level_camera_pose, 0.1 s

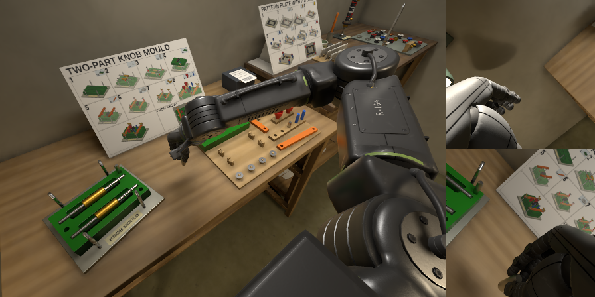R -111 425 381, 1 100 1, -72 0 69, 4, tips 13 30 105, 19 47 106, 5 45 105, -8 35 48, -18 35 43. L -531 193 39, 0 100 0, 62 0 -78, 81, tips 13 10 103, 18 -89 104, 3 -90 105, -11 -90 102, -24 -88 86. Base. Head -38 46. Camera 537, 0 72 70, 100 0 0
R472606345501600501428500569004t500500500i500500500m500500500r500500500l500500500 L367548260500600500562500422081t500500500i500500500m500500500r500500500l500500500 B500500500 E500500

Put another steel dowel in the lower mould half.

R455605334500600501426500567000t500513496i499494498m500493497r500501499l500501500
